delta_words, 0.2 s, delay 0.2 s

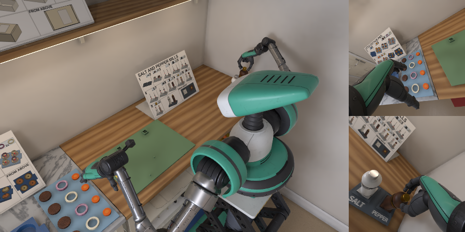R 461 850 1468, 0 100 0, -84 0 54, 34, tips 14 22 124, 24 71 125, 7 71 125, -10 41 66, -21 39 59. L -263 798 555, 0 100 0, 88 0 -47, 96, tips 15 12 123, 21 -106 124, 4 -106 125, -13 -107 122, -28 -104 102. Base. Camera 1037, 0 65 76, 100 0 0

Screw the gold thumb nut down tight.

R away 1 tipaway 0 close 11t501506500i500493500m500493500r500500500l500500499 L away 1
